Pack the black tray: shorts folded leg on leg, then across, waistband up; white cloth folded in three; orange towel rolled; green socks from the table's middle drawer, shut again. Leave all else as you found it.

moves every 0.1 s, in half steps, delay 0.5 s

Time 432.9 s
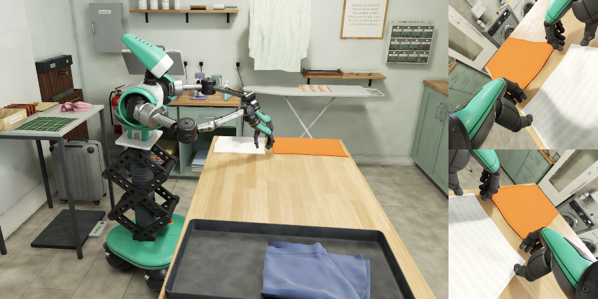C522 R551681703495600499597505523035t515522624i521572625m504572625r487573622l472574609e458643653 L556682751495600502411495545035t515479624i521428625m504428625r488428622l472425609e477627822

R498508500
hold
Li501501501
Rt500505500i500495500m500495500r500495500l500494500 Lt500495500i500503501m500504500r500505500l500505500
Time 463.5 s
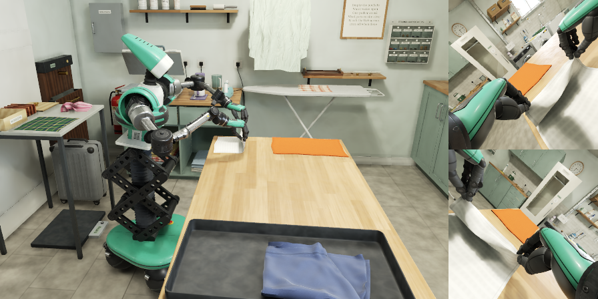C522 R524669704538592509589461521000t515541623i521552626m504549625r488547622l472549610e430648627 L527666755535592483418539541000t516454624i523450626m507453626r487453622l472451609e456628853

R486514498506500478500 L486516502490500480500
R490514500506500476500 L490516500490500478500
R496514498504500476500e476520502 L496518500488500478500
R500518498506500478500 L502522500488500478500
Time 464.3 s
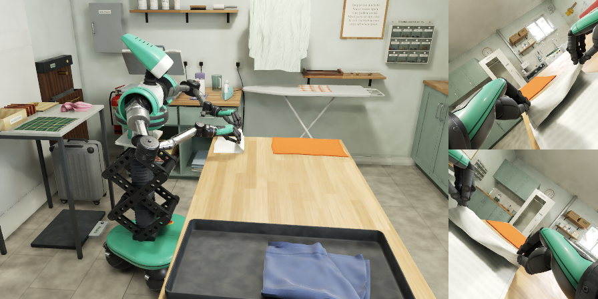C522 R517673704566574516572433517000t515541623i521552626m504549625r488547622l472549610e416655624 L520671755560574470434567533000t517454624i523449626m507453626r487453622l472451609e448639858

L504508498
R500502500 L502502500
hold
hold
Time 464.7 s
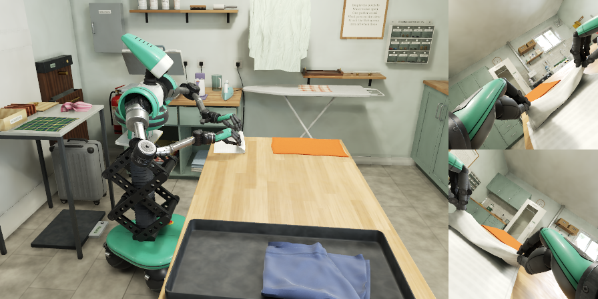C522 R519676703576563518561422514000t515541623i521552626m504549625r488547622l472549610e412661626 L522675755570562465444578528000t517454624i523449626m507453626r487453622l472451609e448644856

hold
hold
hold
hold
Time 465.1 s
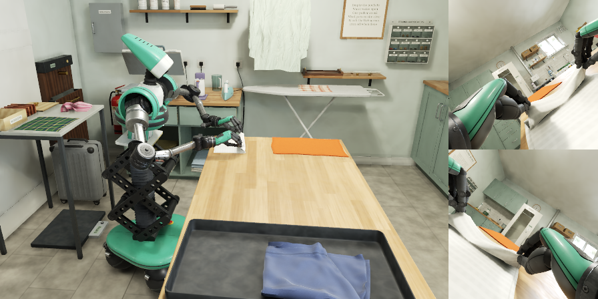C522 R520677703579559519557419514000t515541623i521552626m504549625r488547622l472549610e411663627 L523677754572559464447581526000t517454624i523449626m507453626r487453622l472451609e448645856

R508494498500500502500 L508492500502500502500
R518490498500500504500 L518484500502500504500
R528484498498500508500 L530478498504500508500
R534482498498500510500 L536478498506500510500
R536482496496500512500 L540476498506500510500
R536486494496500512500 L540480498504500510500
R534490496496500512500 L540486498504500510500
R534494496498500512500 L540492496506500512500e524480486
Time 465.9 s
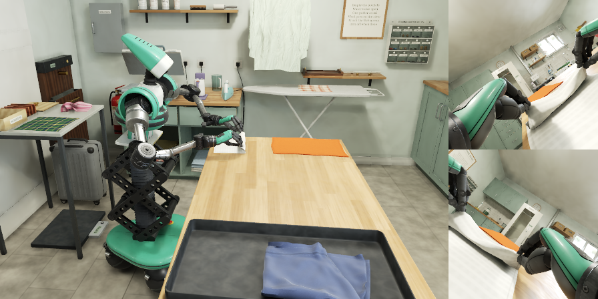C522 R522676703577561518559420514000t515541623i521552626m504549625r488547622l472549610e414662627 L525675755571561464446580527000t517454624i523449626m507453626r487453622l472451609e449644855

R534496496498500512500 L540496496506500512500e526478484
R534498496498500512500 L542500496506500512500
R534500496496500512500 L542506496506500512500
R532500498496500514500t504528486 L542508496506500512500
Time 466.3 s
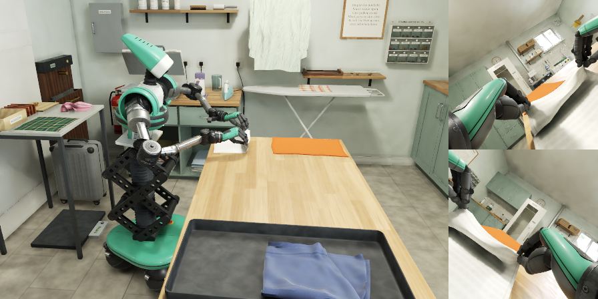C522 R528673702573566517564425516000t515541623i521552626m504549625r488547622l472549610e419659627 L532671754567566466441575529000t517454624i523449626m507453626r487453622l472451609e452641854

R532504498496500514500 L542512496506500512500
R530506496498500512500 L540514496506500510500
R524506498498500510500m501491496e524482506 L532514498506500508500
R516504498498500506500 L522512498504500506500
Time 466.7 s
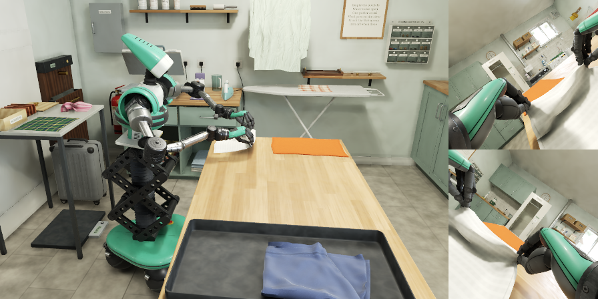C522 R536673701566573516571432517000t515541623i521552626m504549625r488547622l472549610e427655629 L542671753560574469434568533000t517454624i523449626m507453626r487453622l472451609e458637850

R508502498 L512506500
L504500500
hold
hold
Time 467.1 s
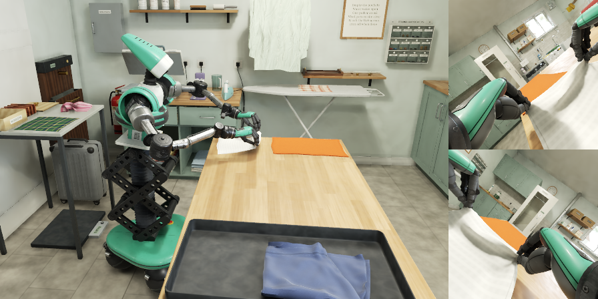C522 R542675700559579514577439518000t515541623i521552626m504549625r488547622l472549610e433652631 L550674752554579472429561535000t517454624i523449626m507453626r487453622l472451609e463635845

hold
hold
hold
hold
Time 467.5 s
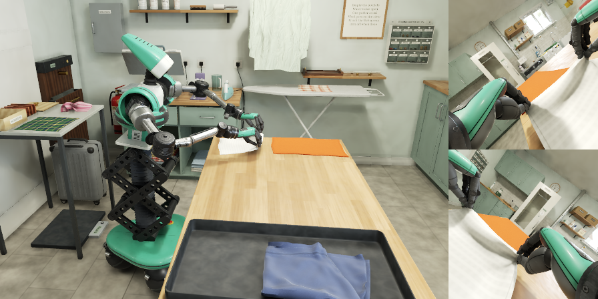C522 R544675700558581514578441519000t515541623i521552626m505549625r488547622l472549610e434651631 L552675752553581473428559536000t517454624i523449626m507453626r487453622l472451609e464635844

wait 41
R504502502498500506500 L504502500502500506500
R506504502496500514500 L508506500504500510500
R510506500494500520500 L512508500508500516500
R512510500494500524500t504528486 L514510502510500518500e520460480
R514510500494500526500 L516508502512500520500
R514512500494500526500 L516510502512500522500
R514512500492500526500 L516510502510500522500
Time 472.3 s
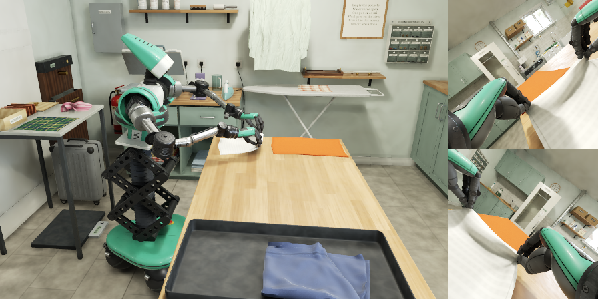C522 R544676700555582513580443519000t515541623i521552626m505549625r488547622l472549610e436650632 L553676752551582474427557537000t517454624i523449626m507453626r487453622l472451609e465634843

R516510500492500528500 L516510502510500522500
R516510500492500528500 L516512502512500522500
R514510500494500526500 L516510500512498520500
R510510500494500520500 L512508500508498516500
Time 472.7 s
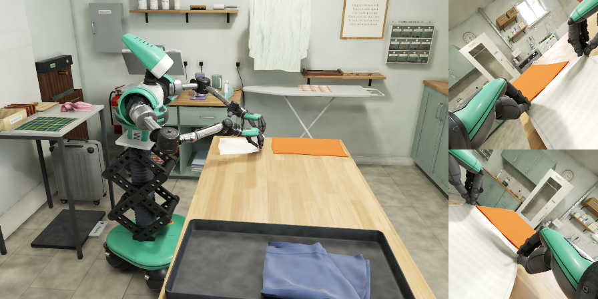C522 R546678700541591510588458521000t515541623i521552626m505549625r488547622l472549610e442645634 L555678753540589480420545540000t517454624i523449626m507453626r487453622l472451609e469626839

R506506500496500514500 L508506500506500512500
hold
L502500502502500502500
hold
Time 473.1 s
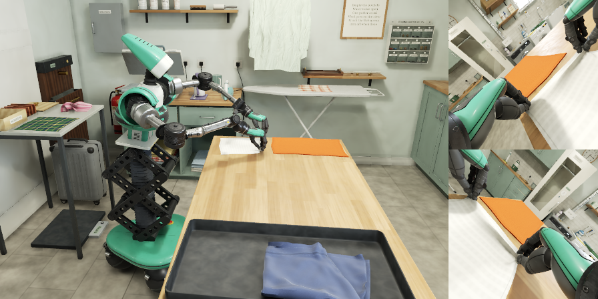C522 R549682700522597505595477523000t515541623i521553626m505549625r488547622l472549610e449641640 L558681753526596487414529543000t517454624i523449626m507453626r487453622l472451609e473619832

R500500500
hold
R500500500500500502500t503523489i498484493m500494496r499503500l499502500 Lt502475487i496516492m498507495r500498500l499498501
R502498500t501504498i499501499m499508500r499511501l497512502 Lt500497497i498502498m497493499r499489501l498487502
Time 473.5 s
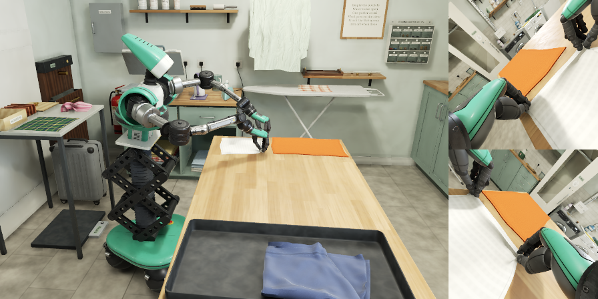C522 R550683700514599503596486524000t515542623i521553626m505549625r488547622l472549610e451640642 L559682753519598490413521544000t517454624i523449626m507453626r487453622l472451609e474618829

R504498500t500480502i500518500m499524502r498529502l498525501 L500498500t498522501i499481500m498475501r499470502l499475501
R504498500t500471502i502522500m500527501r499529501l501526500 L502498500500500502500t500527502i500477500m498468502r499470501l501474500
R504498500500500502500t500472501i501519499m500519499r501519499 Lt501526503i499477500m499479501r501480499l502483499
R506496498t500487500i501513499m500510498r502508498l502508499 L502496498t500517500i499487499m499489499r501493498l502491499
R506496498i500506500l501505499 L502496500502500502500l501495499
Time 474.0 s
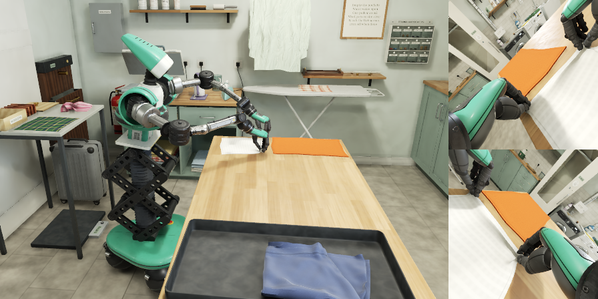C522 R550683700513599504596486523000t515542623i520553626m504550625r487549622l472550610e451640642 L559682753519598491413521544000t516453624i522448626m507453626r487452622l471449610e474618829

R506498500498500500500i500503500m500502500 Lm500497499
R506498500498500502500 Li500499500
R506498500 L502498498
R506496500 L502498498500500502500
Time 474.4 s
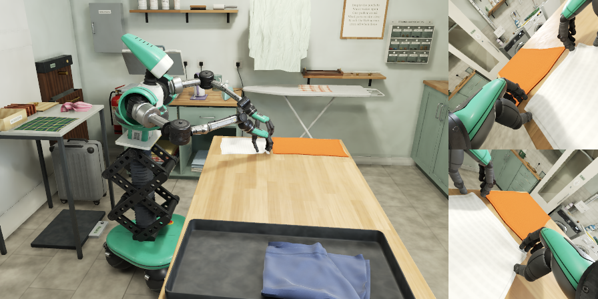C522 R551683700512599503596487523046t515515624i521575625m504577625r487578623l472578610e452640643 L560682753518598491412520544039t516479625i522424626m504424626r487421623l472422610e474617829

R506498500500500500500 L502498498
R506498498
R504498498500500502500
R502498500 L500498502502500500500
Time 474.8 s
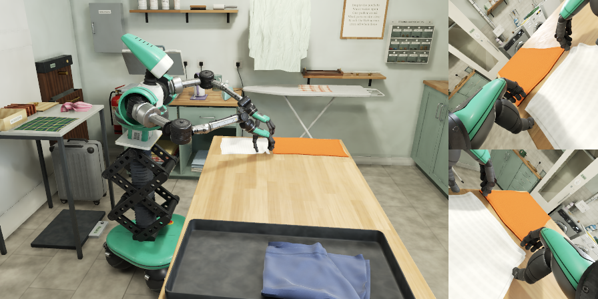C522 R552682700511599503597489523050t515514624i521579625m504579625r488580622l472582610e453640645 L560682753517598492412519544049t515485625i521421625m504421625r487420622l472418610e475617828

hold
hold
L500500500
hold
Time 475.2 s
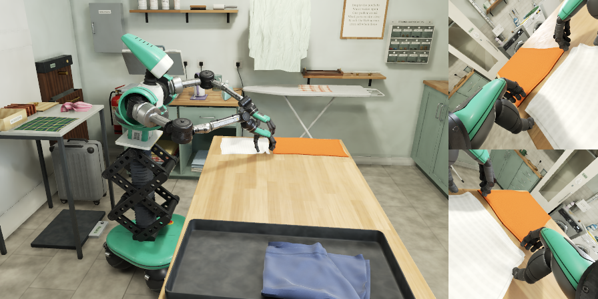C522 R553682700511599503597489523050t515514624i521579625m504579625r488580622l472582610e454640645 L561682753516598491412518544050t515485625i521421625m504421625r487420622l472418610e475617827

R500494500e500490498 L500496500
R498476498 L498476500500500504500
R496454496498500502500 L494456500502500506500
R492442494498500504500 L488444500504500508500e498468496
R488444494498500506500 L480448498506500510500
R482464494498498506500 L472466498504498510500
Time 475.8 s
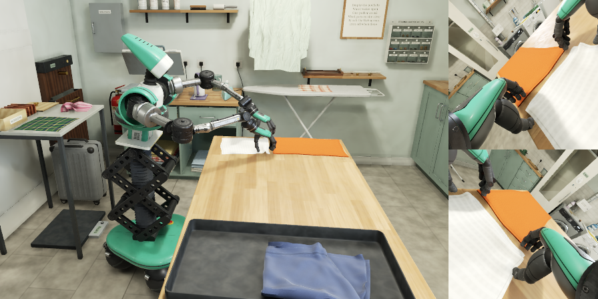C522 R553682700510599503597490524050t515514624i521579625m504579625r488580622l472582610e454639646 L561681753516598492412518544050t515485625i521421625m504421625r487420622l472418610e475617827

R472486494 L462486498502496508500
R460498496500496504500 L450500501502496506500
R448500499500496504500 L438500499504496504500
R434502501500496504500 L424500499502496504500e482482526
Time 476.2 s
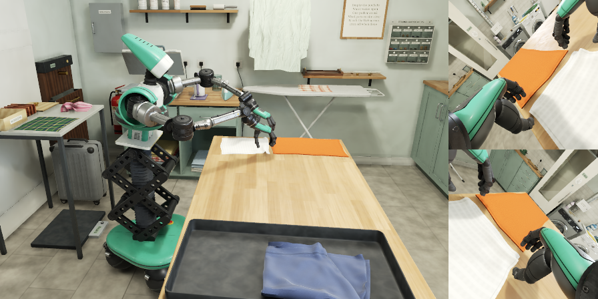C522 R552673699508600502597491524050t515514624i521579625m504579625r488580622l472582610e455634645 L559673753512599494411513544050t515485625i521421625m504421625r487420622l472418610e474612827

R422504501500496504500 L412500497502496506500e478480530
R412504501500494504500e474498474 L402502497502496506500e476484532
R408502503498494504500e454494457 L396504497502496506500e476488530
R418506503500496504500 L410506499
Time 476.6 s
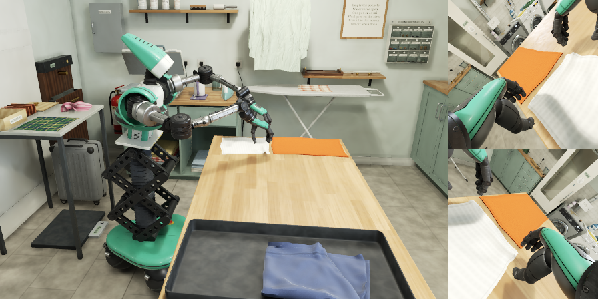C522 R546670698506600501596494526050t515514624i521579625m504579625r488580622l472582610e451634640 L550671753507600496410508542050t515485625i521421625m504421625r487420622l472418610e472609831

R440504503500498504500 L434504499502498504500
R468502502 L464502498
hold
hold
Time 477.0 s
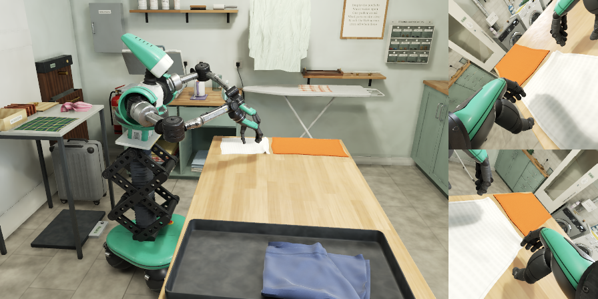C522 R530671698503600501596497529050t515514624i521579625m504579625r488580622l472582610e442634632 L532671753504600498408505540050t515485625i521421625m504421625r487420622l472418610e467606838

hold
R500498500
hold
hold
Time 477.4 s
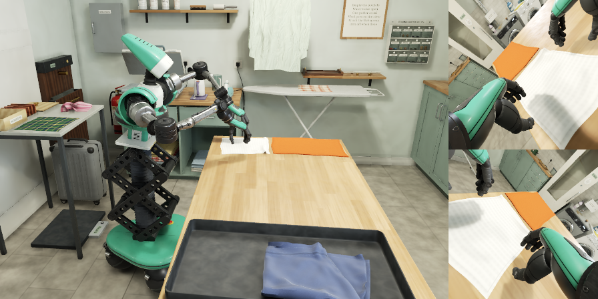C522 R519672698502600500595498530050t515514624i521579625m504579625r488580622l472582610e438634628 L520672753503600499408503538050t515485625i521421625m504421625r487420622l472418610e465606840

hold
R500498500
hold
hold
hold
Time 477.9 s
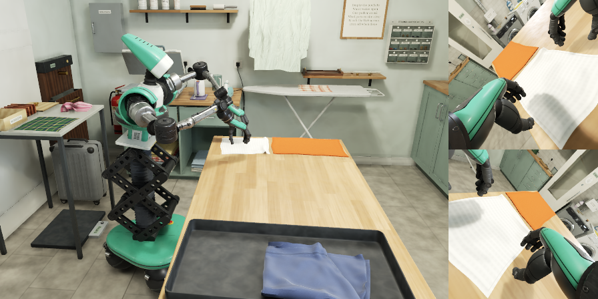C522 R519671698502600500595498530050t515514624i521579625m504579625r488580622l472582610e438634628 L520672753502600499408502538050t515485625i521421625m504421625r487420622l472418610e465606840

R500506506 L498506498500498500500
R500514512 L498514498500496500500
R500524516500502500500 L498524496500494500500
R502530518500504500500 L498528496500492500500
R500534516500504500500 L498532496500490500500
R500534510500504500500 L498534498500490500500
R500534504 L498534498e510510488
R500534502 L498534500e508508490
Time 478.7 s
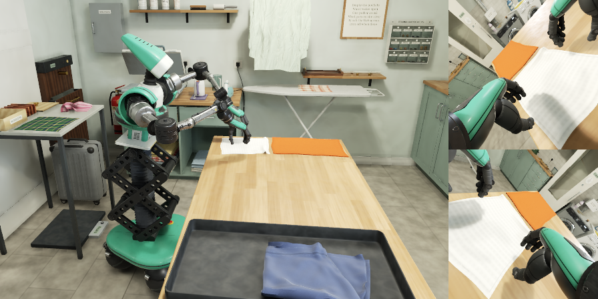C522 R519673700501600500595498530050t515514624i521579625m504579625r488580622l472582610e439635629 L520674752502600499407502537050t515485625i521421625m504421625r487420622l472418610e466606839

R500528500 L500526500
R498522500 L500520500
R500508500 L500508500
hold
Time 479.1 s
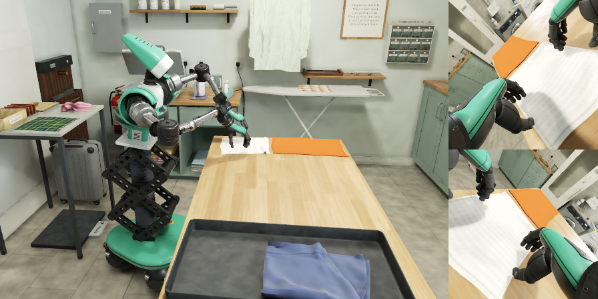C522 R520679702501600500596499527050t515514624i521579625m504579625r488580622l472582610e440637631 L520680752502600499405502531050t515485625i521421625m504421625r487420622l472418610e468609837

hold
hold
Rt500506500i500495500m500495500r500494500l500496500 Lt500494500i500506500m500505500r500506500l500504500
Rt500512500i500489500m500489500r500489500l500490500 Lt500488500i500511500m500511500r500512500l500510500
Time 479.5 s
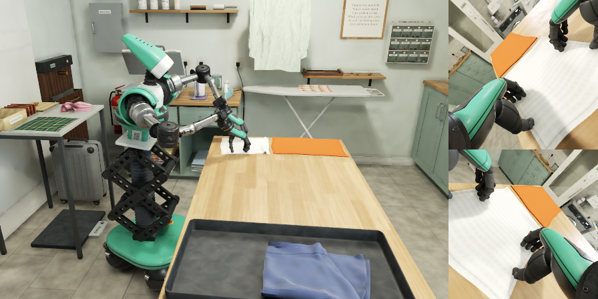C522 R520685703502600500596498527051t515514624i521579625m504579625r488580622l472582610e440639631 L520685751502600499405502530051t515486624i521421625m504421625r487420622l472418610e469610836

Rt500512500i500488500m500488500r500488500l500489500 Li500512500m500512500r500513500l500510500
Rt501512500i500489500m500489500r500489500l500490500 Lt501488500i500510500m500511500r500506500l500510500
Rt501509500i500495500m500495500r500494500l500496500 Lt501490500i500505500m500505500r500505500l500504500
Rt501504500i500496500m500497500l500496500 Lt501495500i500503500m500503500l500505500
Rt501504500 Lt501495500
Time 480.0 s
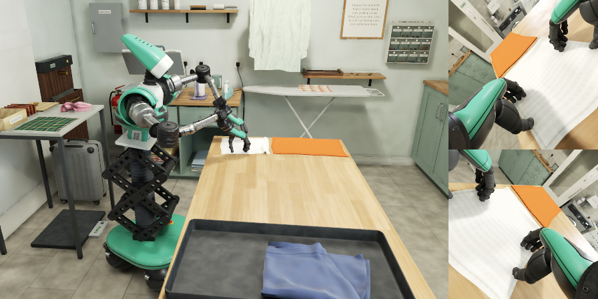C522 R519685703501600500596499527046t514515624i521577625m504577625r488577622l472579610e440639631 L520685751501600499405502530046t514485624i521424625m504423625r487423622l472421610e469610836

Rt501505499i500497500m500498500r500494500l500493500 Lt501495499i500503500m500502500r500506499l500508500
Rt500503500i500499500m500499500r500499500l500499500 Lt501496500i500501500m500501500r500501500l500501500
Rt501505499i500498500m500499500r500496500l500496500
Rt500501500i500501500r500503500l500502500 Li500499500
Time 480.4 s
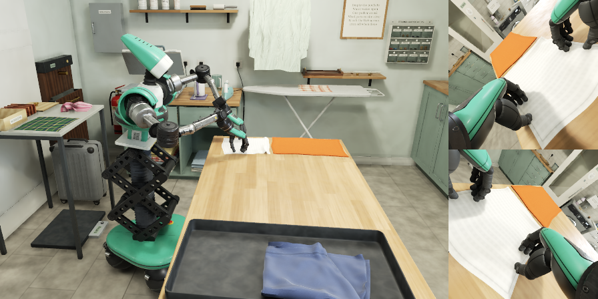C522 R519685703501600500596499527023t514527625i521565625m504565625r488565622l472568610e440639631 L519685751502600499405502531024t514474625i521435625m504435625r487434622l472431610e469610836

Lt501497499r500499500
hold
Rm500501500
hold
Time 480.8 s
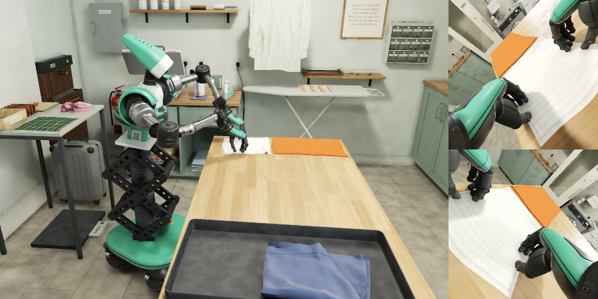C522 R519685703501600500596498527018t515529624i521562625m504563625r488562622l472564610e440639631 L520685751502600499405502531019t515472625i521438625m504437625r487438622l472436610e469610836

hold
hold
hold
hold
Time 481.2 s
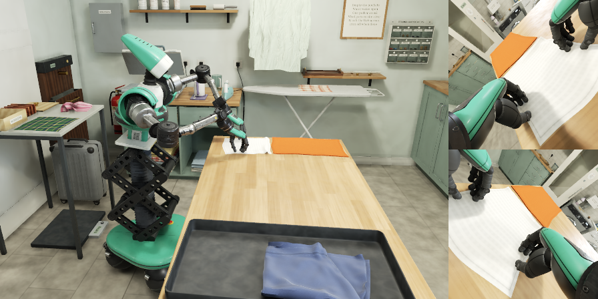C522 R519685703502600500596498527018t515530624i521563625m504563625r488564622l472565610e440639631 L520685751502600499405502531018t515469624i521437625m504437625r487437622l472434610e469610836

hold
Rt501494500i500506500m500506500r500506500l501506500 Lt500506501i500494500m500494500r500494500l500494499
Rt501487500i500512500m500511500r500509500l501510500 Lt500513501i500488500m500488500r500488500l501490500
Rt501480500i500515500m500514500r500515500l500513500 Lt501520500i500485500m500486500r501489500l500487500
Rt500479500r500510500l500511499 Lt501522500m500489500r500489500l500489500
Rt500482500m500506500r500506499 Lt501519500
Rt500488500 Lt500514500
Rr500501500l500501500
Rt500499500i500499500r500499500l500499500 Lt500505500
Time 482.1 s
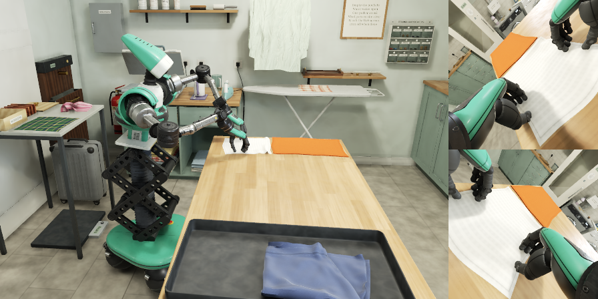C522 R520685703502600500596498527037t516522624i521574625m504574625r488573622l473575610e440639631 L520685751502600499405502530035t515476624i521426626m504426625r487426622l472425610e469610836

Rt500509500i500497500m500498500r500494500l500494500 Lt500502500
Rt500517499i500494499m500497499 Lt500501500
Rt501522498i500492499m500495499 Lt500499500
Rt501516498r500497500l500497500 Lt500498500
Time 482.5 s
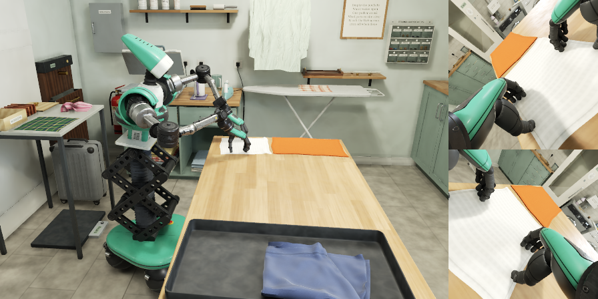C522 R520685703501600500596499527057t515507624i521579625m504579625r488579621l473582609e440639631 L520685751502600499405502530057t515492624i521421625m504420625r487420622l472418609e469610836

Rt500494501i500506501m500503501r500506500l500505500 Lt500497501
Rt499487502 Lt500496501
Rt499484502i500509501l500506500 Lt500495501
Rt499488501i500503500 Lt500494500
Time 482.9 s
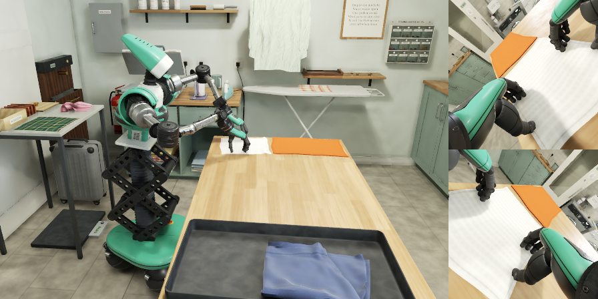C522 R519685703501600500596499527040t515520623i521573625m504576624r488574621l473576609e440639631 L520685751502600499405502530057t515492624i521421625m504420625r487420622l472418609e469610836

Rt500491501 Lt500494500
Ri500499500 Lt500493500
Lt500493500
Rt500498500 Lt500492500
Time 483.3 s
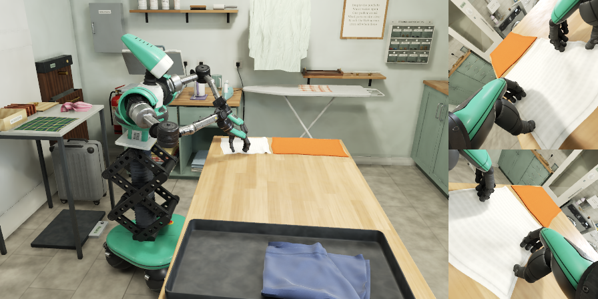C522 R519685703502600500596498527048t515516624i521579626m504579625r488579621l472581609e440639631 L520685751501600499405502530055t515491625i521421625m504420625r487420622l472418609e469610836

hold
Rt501500500 Lt500493500
hold
Rt501501500 Lt500494500
Rt501502500
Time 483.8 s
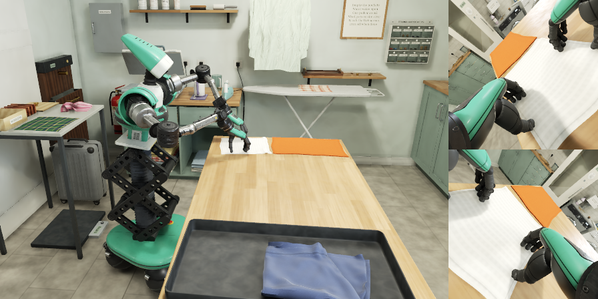C522 R519685703501600500596499527054t515510625i521579626m504579625r488580621l472582609e440639631 L519685751501600499405501530051t515487625i521421625m504420625r487420622l472418609e469610836

hold
Rt501503500 Lt501495499
hold
Rt501504500 Lt501497499
Lt501498500
Rt501505499 Lt501499500
hold
Rt501505499 Lt501500501
hold
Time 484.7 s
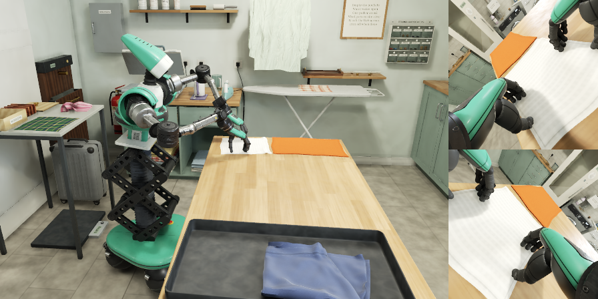C522 R519685703501600500596499527053t515511625i521579626m504579625r488580621l472582609e440639631 L520685751501600499405502530047t515483624i521421625m504420625r487420622l472418609e469610836

R502502500t500503500 L502504500t501501501
R502496502500500502500 L504498500500498502500
R502490502 L506494502502500504500
R502486502498500504500t500499501 L506488502502500504500t501501500
R498484504498500504500t500498501 L504484500t500501500
R498482504498500504500t500497501 L502482500500500502500
